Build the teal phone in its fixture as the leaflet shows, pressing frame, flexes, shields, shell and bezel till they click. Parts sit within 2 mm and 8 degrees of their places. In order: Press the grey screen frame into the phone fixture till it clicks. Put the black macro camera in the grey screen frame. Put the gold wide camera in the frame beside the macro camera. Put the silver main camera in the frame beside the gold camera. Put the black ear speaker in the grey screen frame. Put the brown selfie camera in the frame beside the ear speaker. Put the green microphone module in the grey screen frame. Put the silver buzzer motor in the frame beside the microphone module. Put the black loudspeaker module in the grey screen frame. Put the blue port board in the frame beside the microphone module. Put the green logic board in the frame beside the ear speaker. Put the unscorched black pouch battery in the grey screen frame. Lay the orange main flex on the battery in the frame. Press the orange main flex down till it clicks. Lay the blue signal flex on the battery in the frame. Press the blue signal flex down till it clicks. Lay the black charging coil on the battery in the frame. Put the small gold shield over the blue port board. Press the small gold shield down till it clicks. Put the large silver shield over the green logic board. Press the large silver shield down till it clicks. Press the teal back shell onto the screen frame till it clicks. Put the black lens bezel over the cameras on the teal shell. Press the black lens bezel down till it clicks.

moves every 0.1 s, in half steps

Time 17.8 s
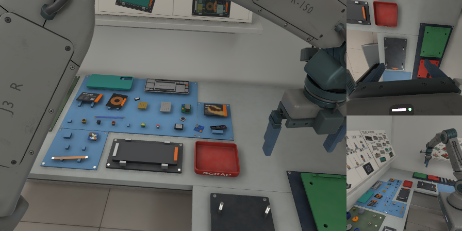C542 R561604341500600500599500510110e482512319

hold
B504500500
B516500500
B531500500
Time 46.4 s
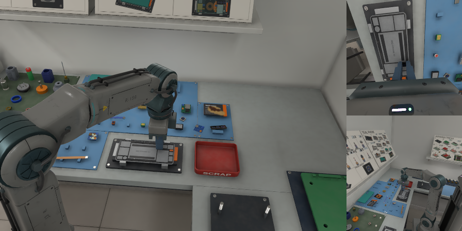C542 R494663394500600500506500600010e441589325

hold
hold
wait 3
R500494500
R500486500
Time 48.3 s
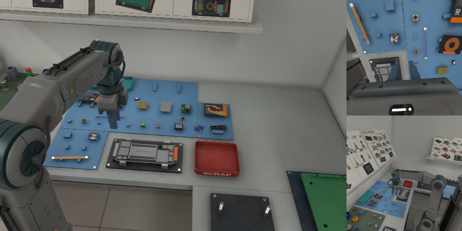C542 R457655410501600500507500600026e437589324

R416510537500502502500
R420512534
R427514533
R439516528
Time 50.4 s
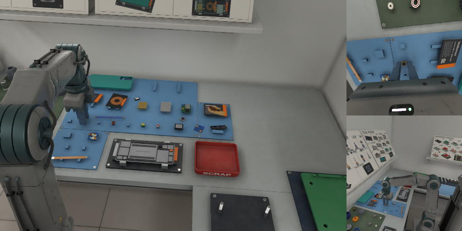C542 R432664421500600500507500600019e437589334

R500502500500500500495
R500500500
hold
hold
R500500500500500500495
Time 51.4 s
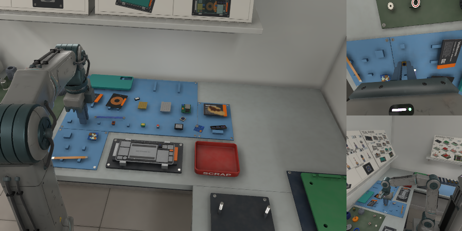C542 R432664421500600500507500600012e437589334

R505478497
R513484495
R528484488
R545482482
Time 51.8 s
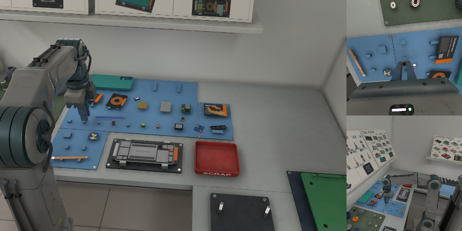C542 R434660420500600500506500600012e437589332

R564482474
R577482469
R586484464500500498500
R590488462
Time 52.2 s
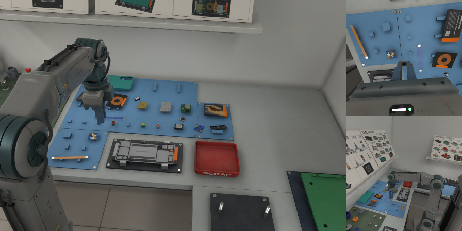C542 R451656413500600500507500600012e437589326

R592492461
R594496461
R594500463
R592502463
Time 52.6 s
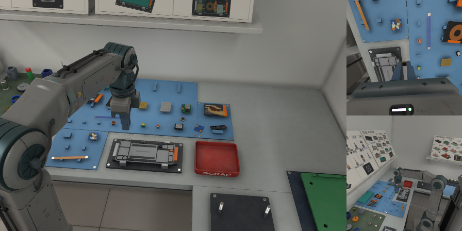C542 R471655405500600500506500600012e438588323

R590504464
R586508464
R577512469
R566514473
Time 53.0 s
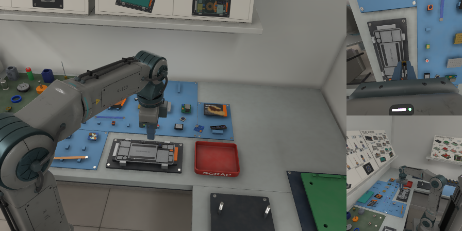C542 R490656397500600500506500600012e440589325

R549514479
R533514484
R521512491
R511510495
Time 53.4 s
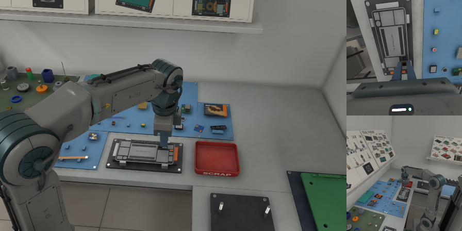C542 R498659394500600500506500600012e442589327

hold
hold
hold
R500502500
R500506500
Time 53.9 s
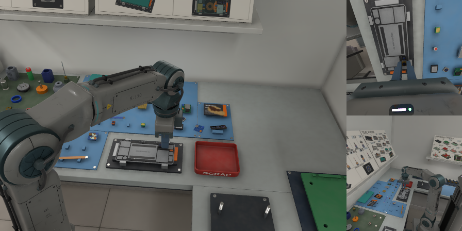C542 R498660393501600500506500600012e442589327

R500510500
R500510500
R500510500
R500508500
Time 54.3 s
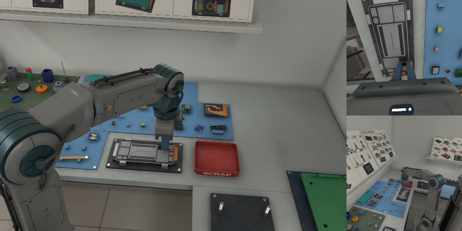C542 R498663393501600500506500600012e442589327

hold
R500502500
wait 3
R500502500500500500510
R500502500500500500505
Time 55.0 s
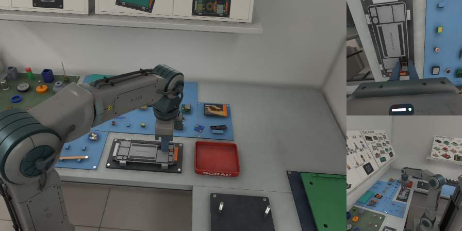C542 R498663394501600500506500600022e442589327

hold
hold
hold
hold
hold
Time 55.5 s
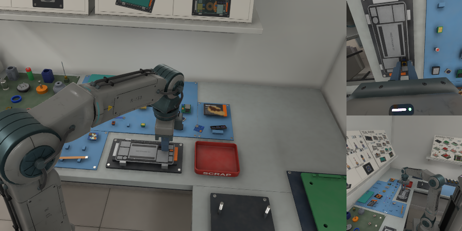C542 R498663393501600500506500600017e442589327

hold
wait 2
R500494500
R500486502
R503482505500502500500
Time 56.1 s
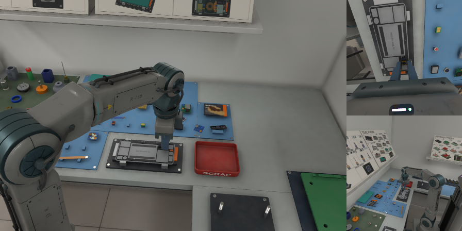C542 R498661394501600500506500600017e442589327

R507484513500506500512
R512486526500514500500
R517486541500520500500
R523486558500524500500
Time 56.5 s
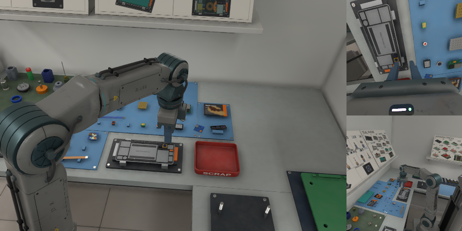C542 R501658399501600500516500599029e444589332

R528490572500528500500
R534498579500530500500
R534504579500530500500
R531510573500528500500
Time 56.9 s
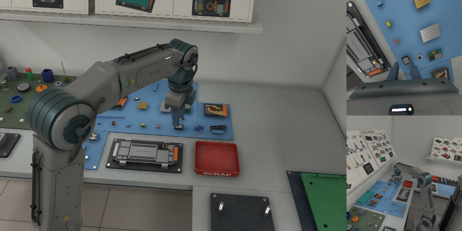C542 R508657417500600499539501592029e451593348

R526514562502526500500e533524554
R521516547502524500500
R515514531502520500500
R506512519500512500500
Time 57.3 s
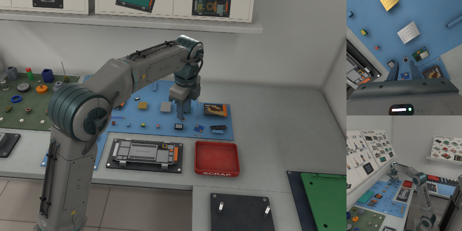C542 R512661426500600500554500584029e456598357

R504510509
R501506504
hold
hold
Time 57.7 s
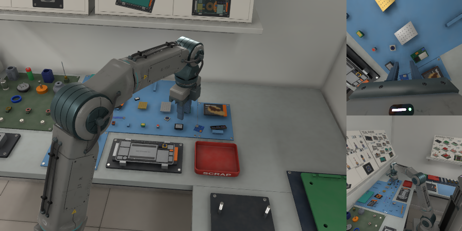C542 R512662427500600500554500584029e457598359

hold
R482494500
R461490500
R451492499
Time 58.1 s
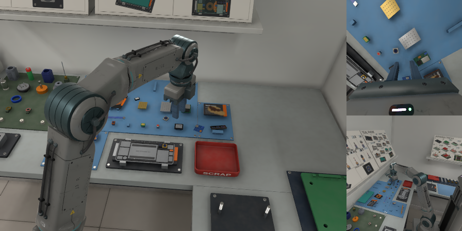C542 R507660427500600500554500584029e455597357

R454502498500502500500
R467506499
R482506500
R492504502
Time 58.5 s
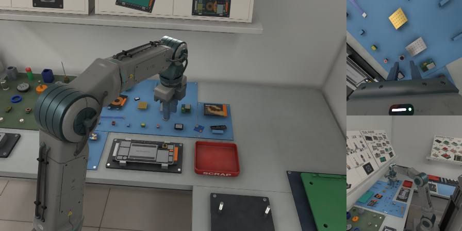C542 R501662427500600500555500583029e452596354

hold
hold
hold
R496498499
R492498500
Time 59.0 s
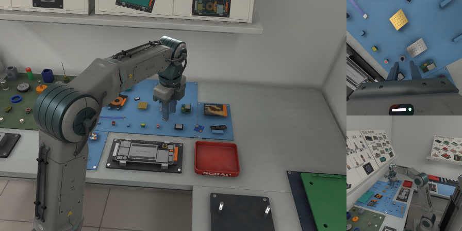C542 R500661427500600500555500583029e451595354

R488498501500502500500
R488500501500504500500
R492502500500504500500
R496502501
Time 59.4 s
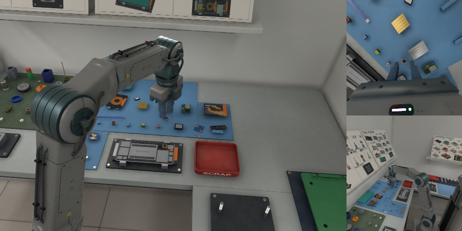C542 R498662427500600500557500582029e451595353

hold
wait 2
R500508500500498500493
R500516500
R500520500500498500500
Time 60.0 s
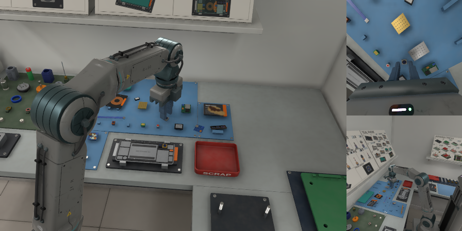C542 R498663427500600500556500583022e451595354

R500518500
R500512500
R500508500
hold
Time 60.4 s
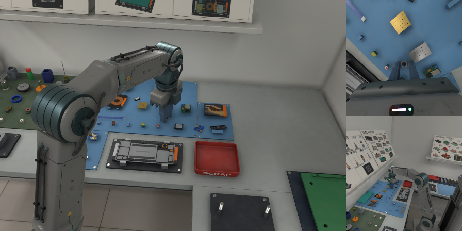C542 R498666427500600500556500583022e451595354

hold
R500500500500500500495
hold
hold
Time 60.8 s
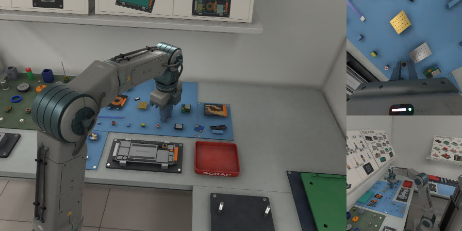C542 R498666427500600500556500583017e451595354

hold
R500500500500500500494
hold
hold
hold
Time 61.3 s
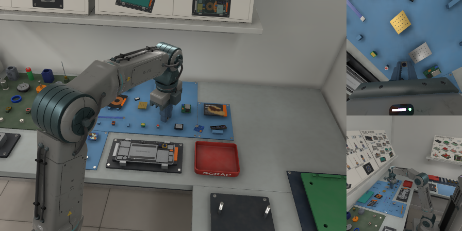C542 R498666427500600500556500583015e451595354

R500482500
R500468498
R500466492500496500500
R502474483500490500500
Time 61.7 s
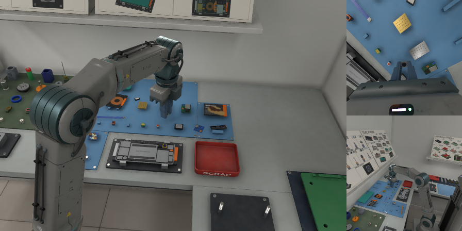C542 R498661426500600500554500584015e450595353

R504476464500482500500
R508472443500474500500
R510468418500468500500
R511468403500464500500
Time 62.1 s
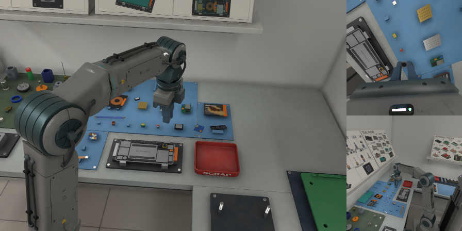C542 R500655412500600500536500593015e448592343

R512476405500464500500
R510488418498464500500
R507500437498468500500
R504504454500476500500
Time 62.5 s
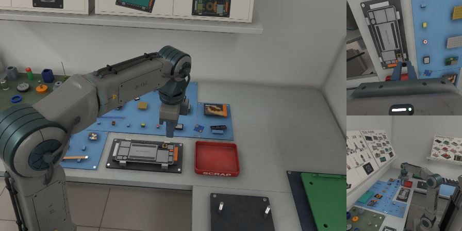C542 R502653396500600500511500599015e444589331

R505508474500486500500
R503508487500492500500
hold
R500500498
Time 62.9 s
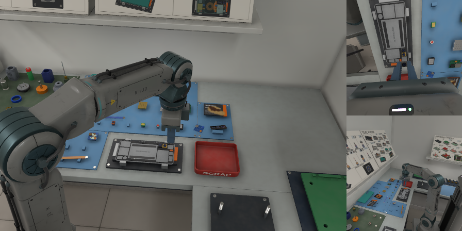C542 R502654393500600500506500600015e443589328

hold
hold
R500504500
R500516500e500516502
R500530500e500532502
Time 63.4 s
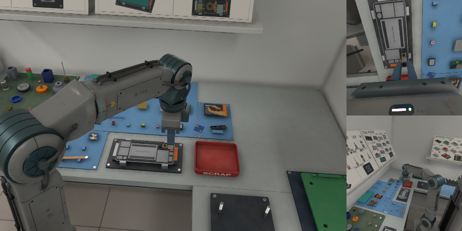C542 R502655393500600500506500600015e443590328

R500532500e500536500
R500520500e500524500
hold
hold
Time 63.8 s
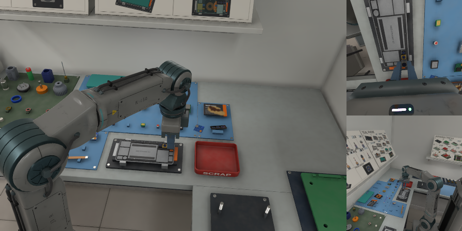C542 R502660393500600500506500600015e443595328

hold
hold
R500504502
R500508502
R498510500
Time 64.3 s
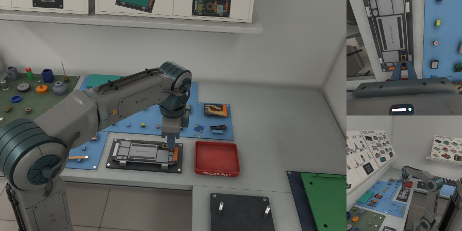C542 R502660393500600500506500600015e443595328

R498510500
R500508500
R500506500
R500504500
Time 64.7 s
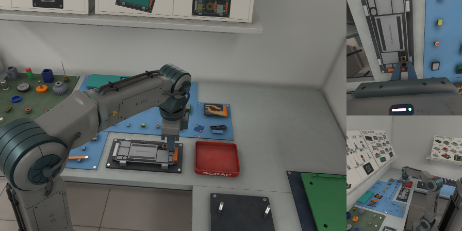C542 R502662394500600500506500600015e443595328

R500504500
R500504500498500500500
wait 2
R502504498
hold
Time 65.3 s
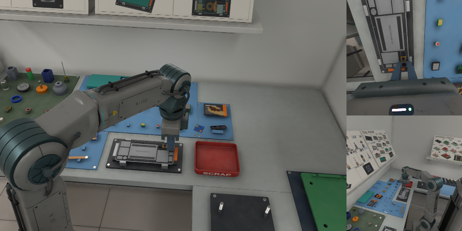C542 R502662393500600500506500600015e443595329

R499504496
R497504497
R497502503
R499502504
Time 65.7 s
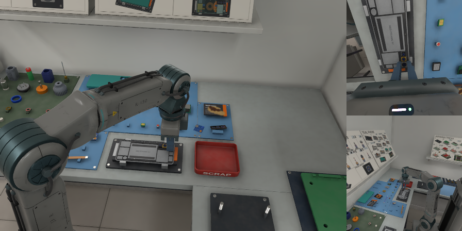C542 R502663393500600500506500600015e443595328

R501502504
R505502503
R504502501
R500502500
